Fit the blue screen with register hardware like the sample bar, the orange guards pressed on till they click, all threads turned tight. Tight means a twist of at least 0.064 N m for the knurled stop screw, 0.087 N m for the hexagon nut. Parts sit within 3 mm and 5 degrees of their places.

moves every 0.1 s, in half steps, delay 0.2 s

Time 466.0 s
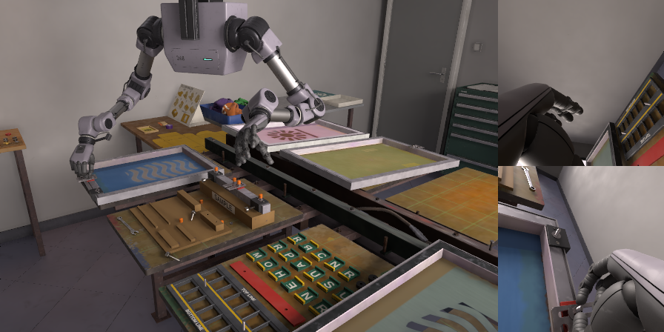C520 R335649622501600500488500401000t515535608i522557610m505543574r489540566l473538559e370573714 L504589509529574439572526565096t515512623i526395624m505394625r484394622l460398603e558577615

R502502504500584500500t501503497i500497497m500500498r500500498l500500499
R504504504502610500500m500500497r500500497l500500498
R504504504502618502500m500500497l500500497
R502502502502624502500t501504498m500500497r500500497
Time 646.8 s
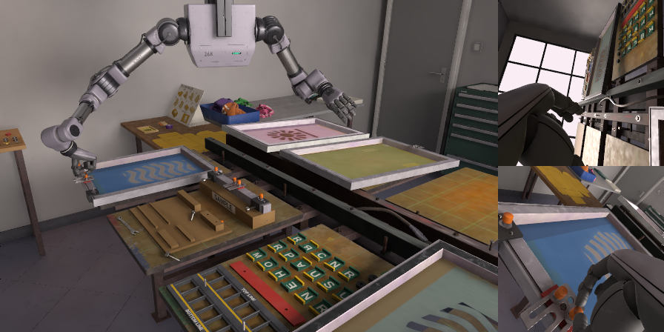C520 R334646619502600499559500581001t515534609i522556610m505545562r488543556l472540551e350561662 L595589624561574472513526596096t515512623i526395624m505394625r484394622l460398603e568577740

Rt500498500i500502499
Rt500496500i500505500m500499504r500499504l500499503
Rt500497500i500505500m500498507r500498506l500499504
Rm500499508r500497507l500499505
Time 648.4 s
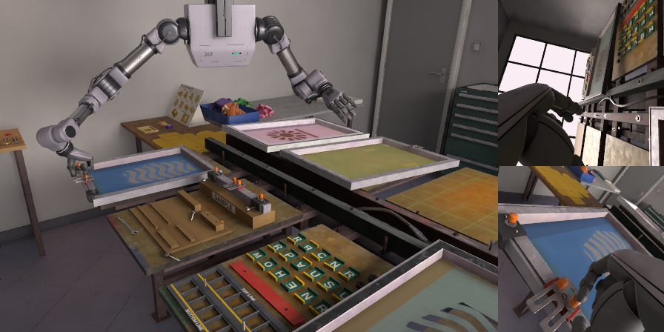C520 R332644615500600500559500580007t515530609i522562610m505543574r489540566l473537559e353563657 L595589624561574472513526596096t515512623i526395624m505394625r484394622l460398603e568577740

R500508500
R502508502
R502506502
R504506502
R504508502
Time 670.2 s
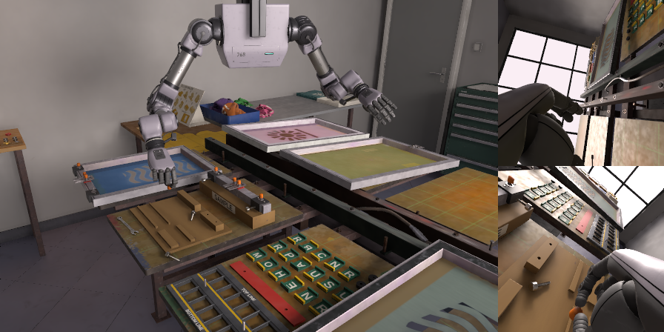C520 R428631558500600499550499414001t515534608i522555610m505545563r488543556l472540551e407582658 L629589618561574472513526596096t515512623i526395624m505394625r484394622l460398603e603577733

R387500546500494500500
R390500544500492500500
R392502544500494498500
R398500541500494498500
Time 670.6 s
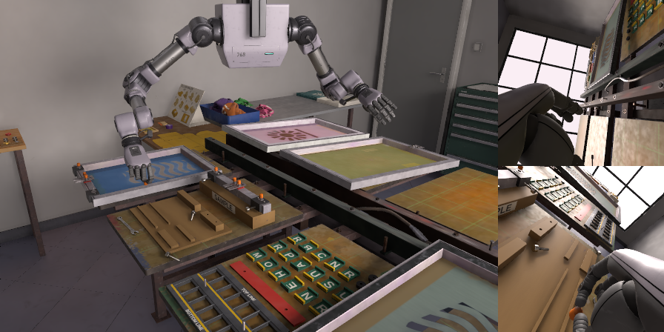C520 R405632567500600498554499416001t515534608i522555610m505545563r488543556l472540551e383561664 L629589618561574472513526596096t515512623i526395624m505394625r484394622l460398603e603577733

R406500540500496500500
R408500538500496500500
R410500538500496500500
R408498538500494498500
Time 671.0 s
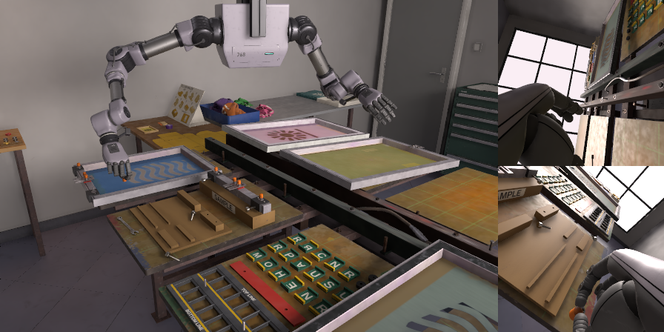C520 R384632576500600498558498418001t515534608i522555610m505545563r488543556l472540551e370536660 L629589618561574472513526596096t515512623i526395624m505394625r484394622l460398603e603577733

R404498539500494498500
R400500541500494498500
R404510539498494500500
R423522533500494500500
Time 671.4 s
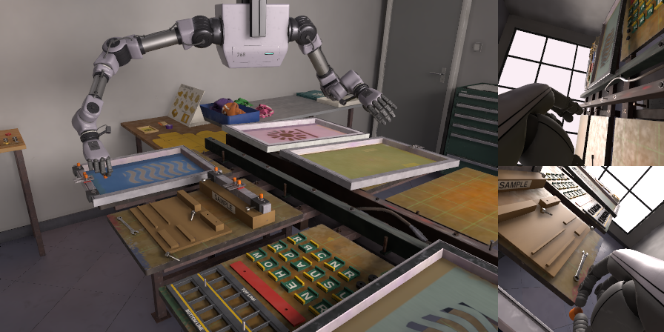C520 R364632584501600497561497420001t515534608i522555610m505545563r488543556l472540551e369528656 L629589618561574472513526596096t515512623i526395624m505394625r484394622l460398603e603577733

R458538520
R487540507
R502528500
hold
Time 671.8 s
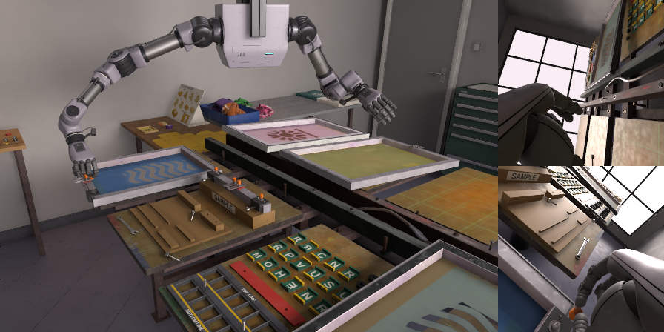C520 R351637589501600497563497422001t515534608i522555610m505545563r488543556l472540551e372539658 L629589618561574472513526596096t515512623i526395624m505394625r484394622l460398603e602577733

hold
hold
R498510500
R498520500500500502500
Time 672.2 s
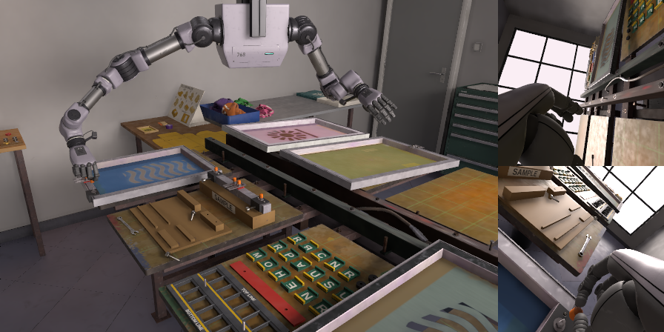C520 R351639589501600497563497422001t515534608i522555610m505545563r488543556l472540551e374543658 L629589618561574472513526596096t515512623i526395624m505394625r484394622l460398603e602577733

R500524500
R500516500
R500510500
R500508500
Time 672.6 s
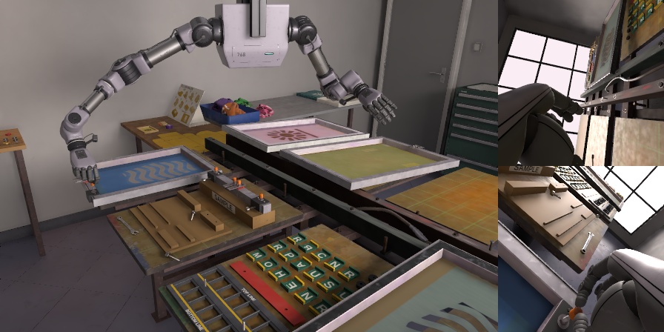C520 R351643589500600497563498422001t515534608i522555610m505545563r488543556l472540551e375547657 L629589618561574472513526596096t515512623i526395624m505394625r484394622l460398603e602577733

hold
hold
hold
hold
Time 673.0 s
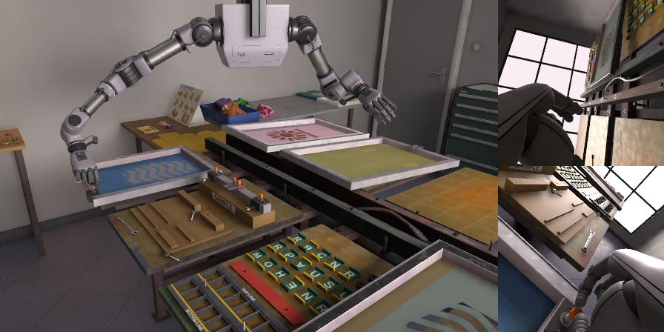C520 R351644590500600497563498422001t515534608i522555610m505545563r488543556l472540551e377549656 L629589618561574472513526596096t515512623i526395624m505394625r484394622l460398603e602577733

R502502500
hold
R500504500
hold
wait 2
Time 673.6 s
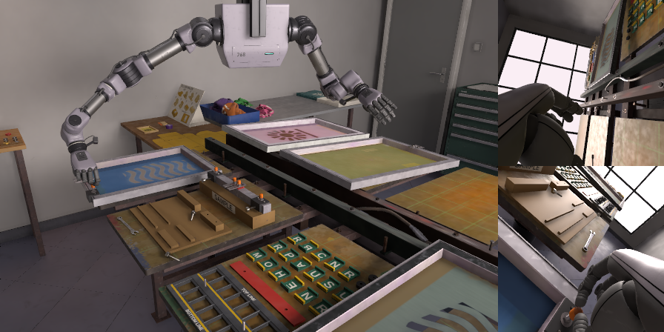C520 R351644590500600497563498422001t515534608i522555610m505545563r488543556l472540551e377549656 L629589618561574472513526596096t515512623i526395624m505394625r484394622l460398603e602577733

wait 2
R500504500
R500506500
R502510500
R500510500
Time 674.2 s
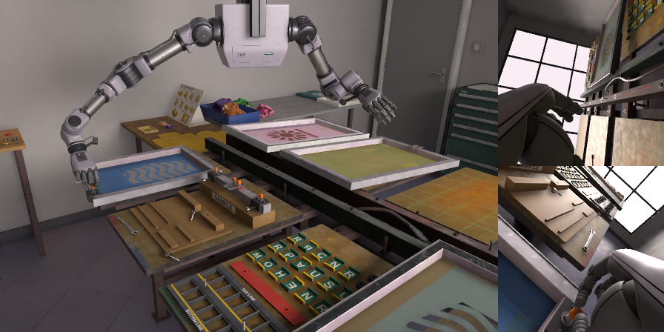C520 R351645589500600497563498422001t515534608i522555610m505545563r488543556l472540551e377550656 L629589618561574472513526596096t515512623i526395624m505394625r484394622l460398603e602577733

hold
hold
R500500500
hold
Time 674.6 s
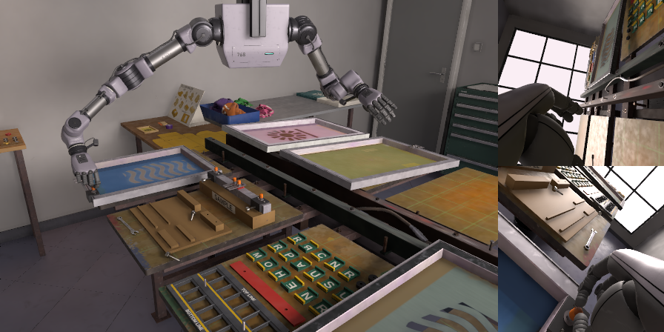C520 R351646589500600497563498422001t515534608i522555610m505545563r488543556l472540551e378552655 L629589618561574472513526596096t515512623i526395624m505394625r484394622l460398603e602577733

Rt502504499i500496498
Rt501501499i500499499
Rt500499500i500501500
hold
